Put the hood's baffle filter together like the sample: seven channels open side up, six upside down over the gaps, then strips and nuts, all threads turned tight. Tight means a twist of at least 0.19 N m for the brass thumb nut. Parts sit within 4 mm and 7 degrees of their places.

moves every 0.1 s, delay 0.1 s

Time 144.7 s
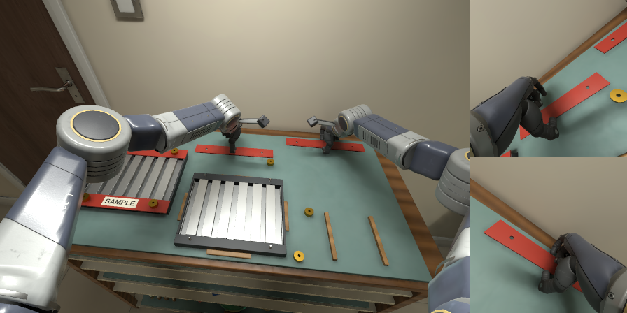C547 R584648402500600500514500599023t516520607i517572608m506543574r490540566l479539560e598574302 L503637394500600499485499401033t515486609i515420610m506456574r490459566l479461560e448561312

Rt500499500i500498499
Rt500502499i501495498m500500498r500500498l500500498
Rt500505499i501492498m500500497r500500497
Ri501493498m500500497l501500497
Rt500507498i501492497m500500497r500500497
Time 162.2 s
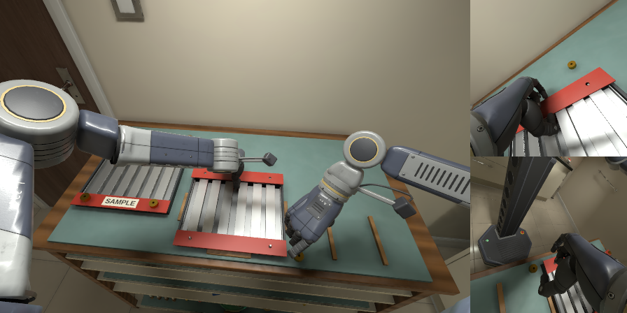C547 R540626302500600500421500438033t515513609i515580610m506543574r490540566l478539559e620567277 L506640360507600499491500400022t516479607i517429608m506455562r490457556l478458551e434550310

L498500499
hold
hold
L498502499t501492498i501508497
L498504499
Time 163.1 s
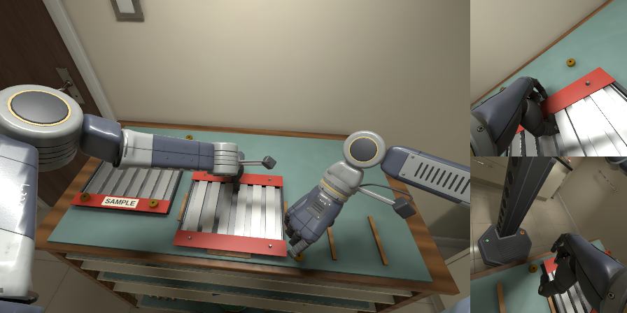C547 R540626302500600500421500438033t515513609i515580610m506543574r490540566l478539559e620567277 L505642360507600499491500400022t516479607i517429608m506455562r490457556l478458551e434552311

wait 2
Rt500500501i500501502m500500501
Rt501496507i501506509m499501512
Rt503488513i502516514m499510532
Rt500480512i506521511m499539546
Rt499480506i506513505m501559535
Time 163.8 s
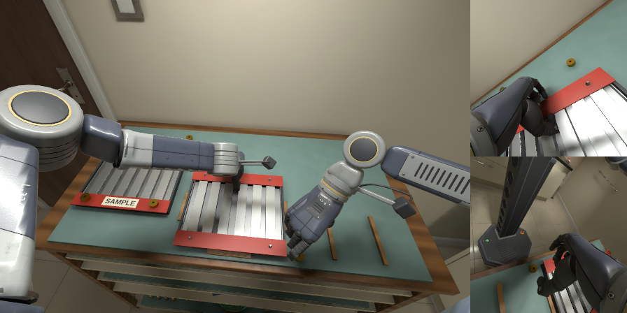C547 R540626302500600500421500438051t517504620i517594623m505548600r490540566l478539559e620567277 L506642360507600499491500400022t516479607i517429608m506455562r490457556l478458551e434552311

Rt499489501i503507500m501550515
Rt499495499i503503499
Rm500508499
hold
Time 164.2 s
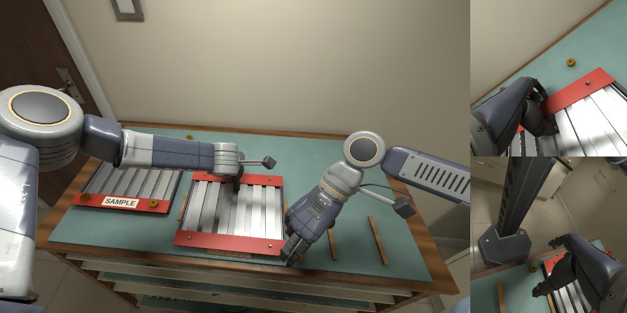C547 R540626302500600500421500438096t515489623i522604625m506605625r490540566l478539559e620567277 L506642360507600499491500400022t516479607i517429608m506455562r490457556l478458551e434552311

Rm500501500
R499501499t500513501i500493500m500491500 Lt501496498i501504498
R499503499t500517501i500489500m500487500 Lt500499500i500501500
R499508499t500515501i500489500m500487500 Lt500502500i500499500
R499517499500499500500t500513500i501489500m500487500 L499498499t499503500i499497500
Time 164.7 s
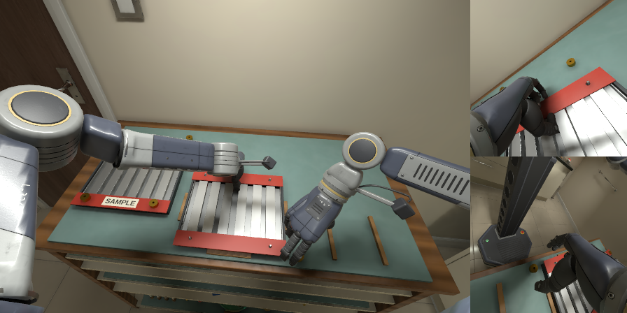C547 R540627302500600500421500438077t515502624i523594625m506595625r490540566l478539559e620567277 L505642360507600499491500400022t516479607i517429608m506455562r490457556l478458551e434552311

R499520499t500514500i501488500m500488500 L499495499t499504500i499495500e500495499
R499516499t500513500i500488500m500488500 L499491499t499507503i499492502m500501503r500501502l500501502e500494499
R499509499501500500500t500504500i500488500m500488500 L500484500t499505502i499494502m500502507r500501504l500501503e498491498
R499504498t500502500i500495500m500495500 L501475502500502500500m500502508l501503504e497486497
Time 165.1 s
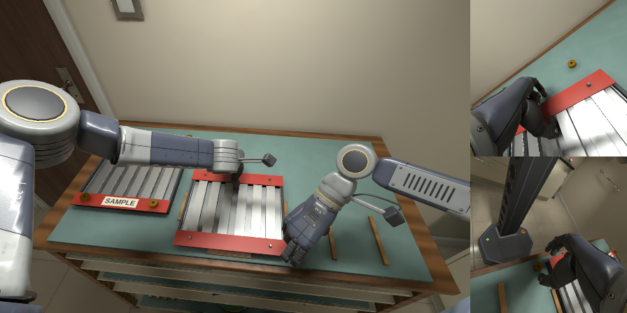C547 R540634301500600499422499437047t515517624i524580625m506580625r490540566l478539559e619572277 L505639360507600499491500400032t515485609i516422610m506456564r490458557l478459552e434550310

Rt500502500i500495500m500496500 L504470508500507500500m500500506r500501506l501501505e497484496
R499499499 L508471516500513501500m500499505
L511478524500518502500t501500500r500501505l500500503
Rt500506499i500496499m500496499r500500498l501500499 L515487529501523502500r500500502
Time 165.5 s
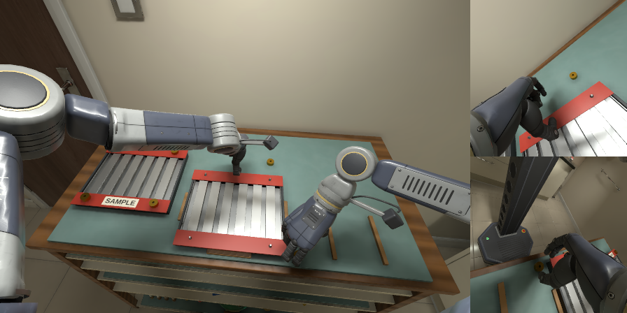C547 R540635302500600500422500437039t515519624i524573625m506574625r490540566l478539559e619572277 L508628366506600498478500403034t515487609i515420610m506456573r490459564l478461558e433544309

Rt500501500i500499500m501500500r500501500l500500501 L516494531501525502500m500500501r500500502l500500502
Ri500501500r500500501l500500501 L514497530502525502500l501500501
Rm500501501 L513499527502523502500
L509500519502516502500
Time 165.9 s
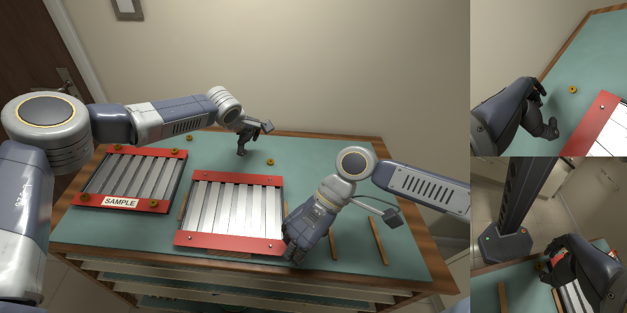C547 R540635301500600500422500437037t515521624i524572625m507573625r490540566l478539560e619572277 L515625380502600498445499417034t516487609i515420610m506456574r490460566l479461560e437555311

L505500510502510501500
L501499504
Le503500500
hold
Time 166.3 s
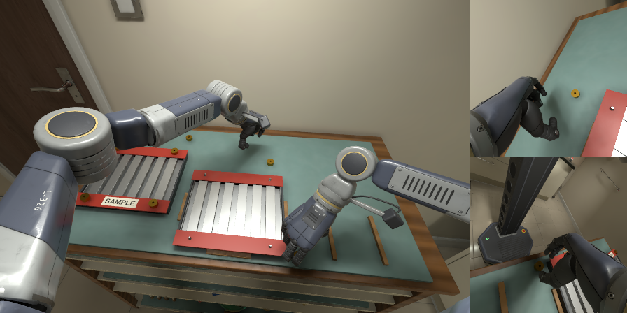C547 R540635301500600500422500437037t515521624i524573625m506573626r490540566l478539560e619572277 L517626384500600499435500424034t516487609i515420610m506456574r490460566l479461560e442562312

hold
hold
hold
R500506499
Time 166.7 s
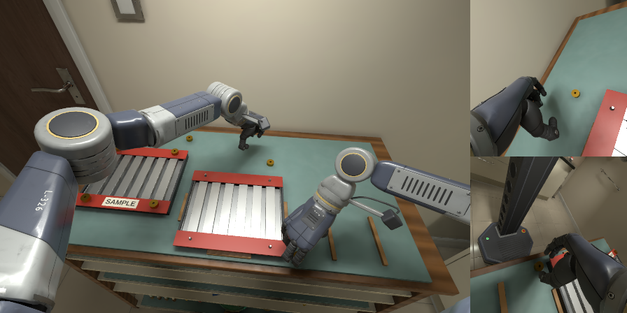C547 R540636301500600500422500437037t515521624i524573625m506573626r490540566l478539560e619572277 L517626384500600500435500424034t516487609i515420610m506456574r490460566l479461560e443562312

R501512499
R501515500
R500516500
R499512499
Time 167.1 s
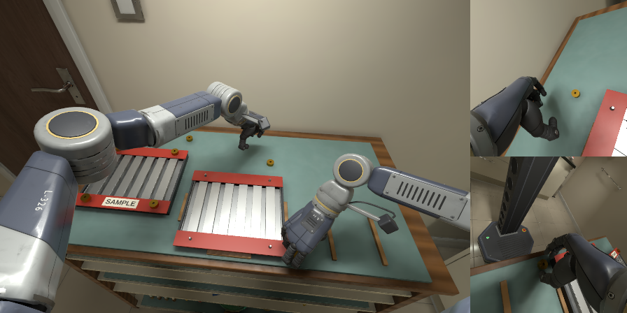C547 R541641302500600500422500437037t515521624i524573625m506573626r490540566l478539560e619575276 L517626384500600500435500424034t516487609i515420610m506456574r490460566l479461560e443561312

R499507499e499501503
hold
R499500499
hold
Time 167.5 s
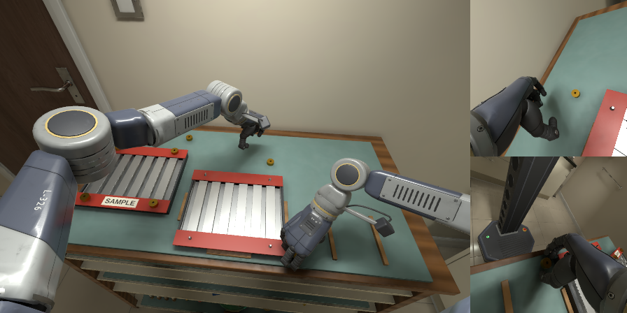C547 R541643302500600500422500437037t515521624i524573625m506573626r490540566l478539560e619576277 L517625384500600500435500424034t516487609i515420610m506456574r490460566l479461560e443561312

hold
Rt500504500i500496500m500495500
Rt500505500i500495500
Rt500505500i500495500m500494500
Rt500504500i500495500m500494500
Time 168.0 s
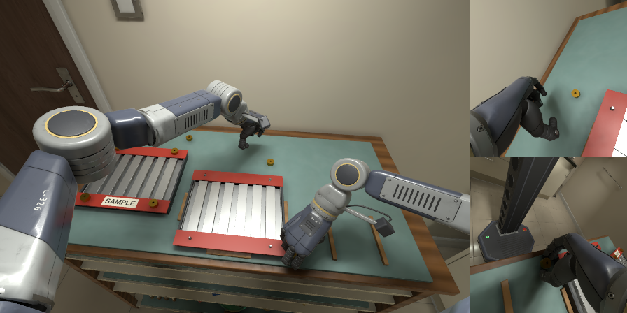C547 R541643302500600500422500437029t515524624i524569625m506569626r490540566l478539560e619576277 L517626384500600500435500424034t516487609i515420610m506456574r490460566l479461560e443561312

Rt500504500i500495500m500494500
Rt500504500i500495500m500494500
Rt500504500i500495500m500494499
Rt500499500i500495500m500499499
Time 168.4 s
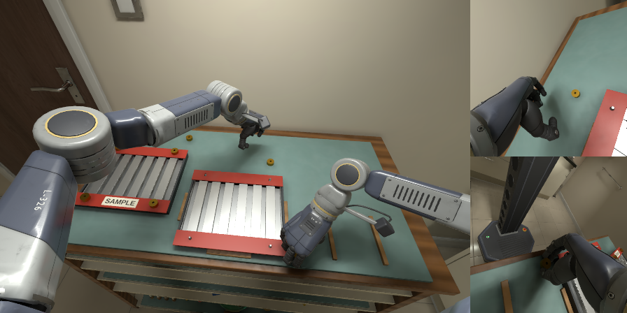C547 R541643302500600500422500437019t515528625i524563625m506563626r490540566l478539560e619576277 L517626384500600500435500424034t516487609i515420610m506456574r490460566l479461560e443561312

Ri500495500
Rt500506499i499499500m500497499
Rt501512498i499498499m500494499r500500498l501500498
Rt501514497i499497498m500494498r500500497
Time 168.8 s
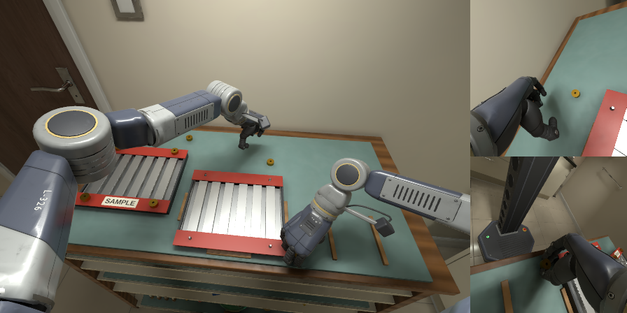C547 R541643302500600500422500437018t515528625i524560626m506562625r490540566l478539560e619576277 L517626384500600500435500424034t516487609i515420610m506456574r490460566l479461560e443561312

Ri499495498m500493498r500500497l501500497
Rr500500497
Rr500500497l501500497
Rt501512497m499492497r500500497
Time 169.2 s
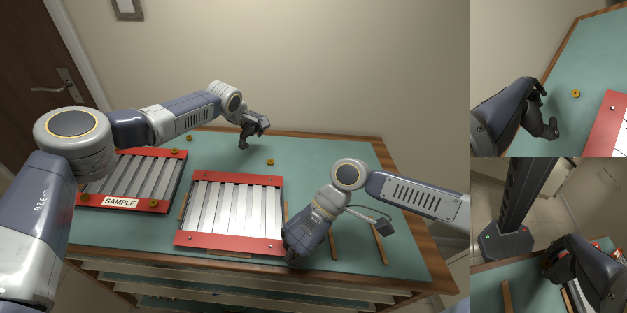C547 R541643302500600500422500437017t515529625i524561625m507562626r490540562l479539556e619576277 L517626384500600500435500424034t516487609i515420610m506456574r490460566l479461560e443561312

Rt501513497r500500497l500500498
Rr500500497l500500498
R499499499t501513496i499494498l500500498
R499495499r500501498l500501498
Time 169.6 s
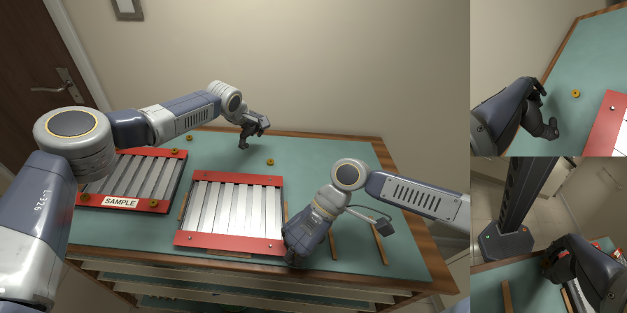C547 R541643302500600500422500437017t515529625i523561625m506561626r491540559l479539553e619576277 L517626384500600500435500424034t516487609i515420610m506456574r490460566l479461560e443561312

R499489499t501514496
R496478499500502500500l500501499
R492469500500503500500r499501499l500501499
R482467503500507500500t501516495i499493498m500491496e496485511
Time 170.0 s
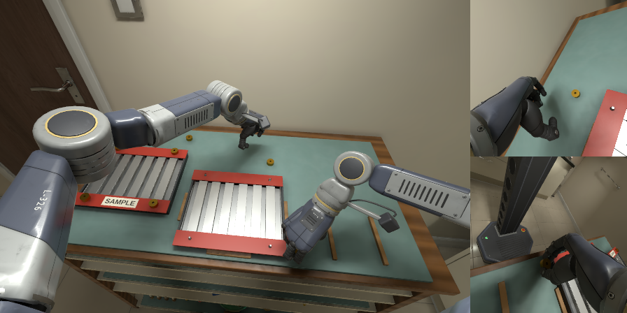C547 R540636302500600500421500439016t515529624i523560625m506561626r491541557l479541552e619574276 L517626384500600500435500424034t516487609i515420610m506456574r490460566l479461560e442561312

R472470506500512500500r500501499l500501499e492485517
R468479507500514500500r500502499e490488519
R469488507500513500500
R477495505500509500500
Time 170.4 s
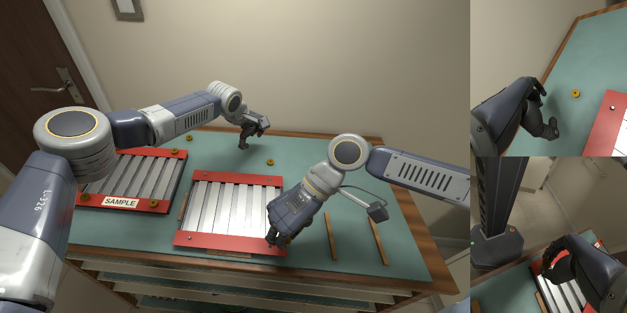C547 R528625305500600500412500453016t515529624i524560625m507561626r490542556l478542551e617567282 L517626384500600500435500424034t516487609i515420610m506456574r490460566l479461560e443561312

R488499502500505500500
R495504500
R498506498
R499504499
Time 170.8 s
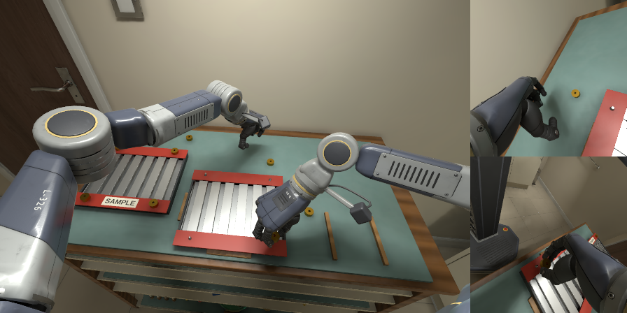C547 R524626306500600500409500459016t515529624i524560625m507561626r490543556l478542551e614567286 L517625384500600500435500424034t516487609i515420610m506456574r490460566l479461560e443561312

R500501499
hold
hold
R498506498
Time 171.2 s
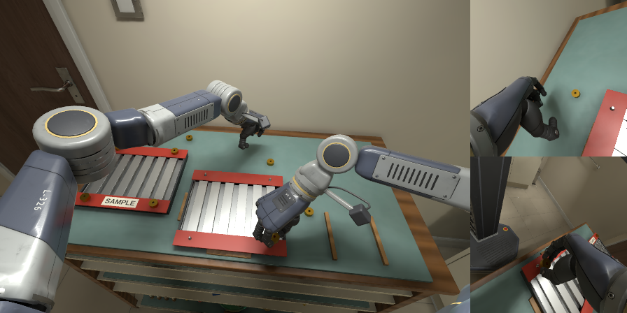C547 R524627306500600500409500459016t515529624i524560625m507561626r490543556l478542551e614568286 L517625384500600500435500424034t516487609i515420610m506456574r490460566l479461560e443561312

R498514498
R498516498
R498515497e498505502
R498510498
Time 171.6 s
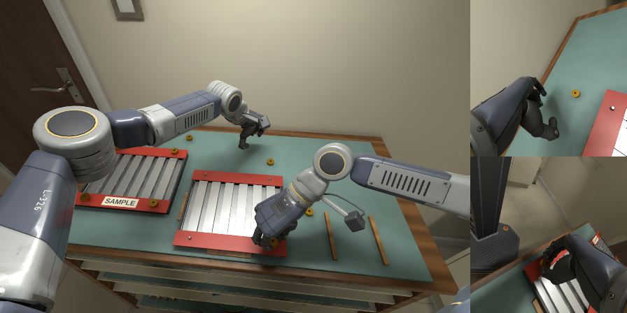C547 R523632306500600500409500459016t515529624i524560625m507561626r490543556l478542551e614571286 L517625384500600500435500424034t516487609i515420610m506456574r490460566l479461560e443561312

R499506499
R499504499
R499503499
hold
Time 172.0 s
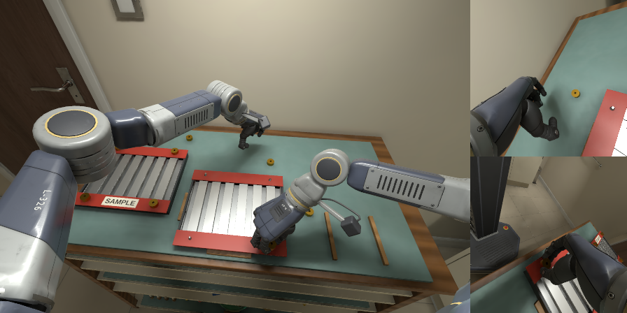C547 R523636306500600500409500459016t515530624i524560625m507561626r490543556l478542551e614572287 L517626384500600500435500424034t516487609i515420610m506456574r490460566l479461560e443561312

R500500498
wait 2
Rt500508498i500497499m500495498
Rt501500500i500501500m500499500
Rt500499500i500502500m500501500
Rt500498500i500503500m500503500
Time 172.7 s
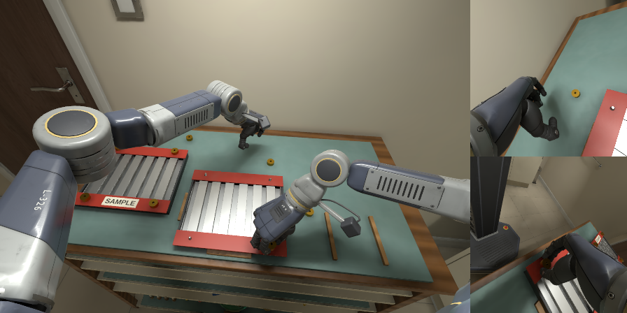C547 R523636305500600500409500459018t515528625i524561625m507562626r490543556l478542551e614572286 L517626384500600500435500424034t516487609i515420610m506456574r490460566l479461560e443561312

Rt500497500i500504500m500504500
Rt500493500i500509500m500509499r500499502l500499501
Ri500509500m500509499r500497503l501498505
Rr500498506l500499504
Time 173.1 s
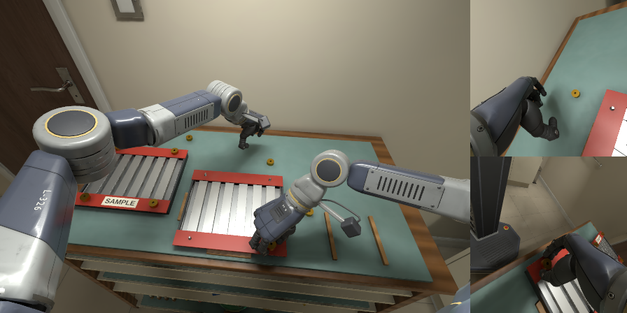C547 R523636305500600500409500459031t515523625i524568625m507570625r490542557l478541551e614572286 L517625384500600500435500424034t516487609i515420610m506456574r490460566l479461560e443561312

Ri500503500m500502500r500499504l501498504
Rl501499504
R499499499r500500502l501499504
R499498499r500500502l500500503
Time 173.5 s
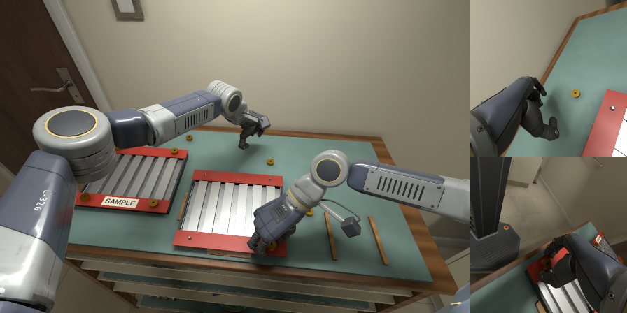C547 R523636305500600500409500459038t515520625i524573625m507573625r490540562l479539557e614572286 L517626384500600500435500424034t516487609i515420610m506456574r490460566l479461560e443561312

R499495499500502500500r500500502
R499491499500505500500r500500502
R499486499500510500500r500500502
R499479499500517500500
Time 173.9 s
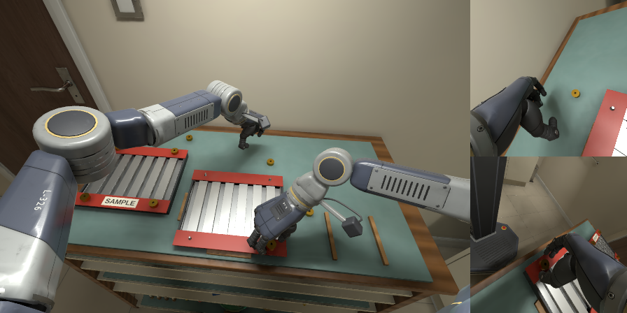C547 R523633305500600500407500464038t515520625i524573625m507573625r490540565l479539559e614571286 L517626384500600500435500424034t516487609i515420610m506456574r490460566l479461560e443561312

R499479499500524500500e510479486
R500486498500529500500e511474484
R500493498500532500500e507476485
R499497499500533499500
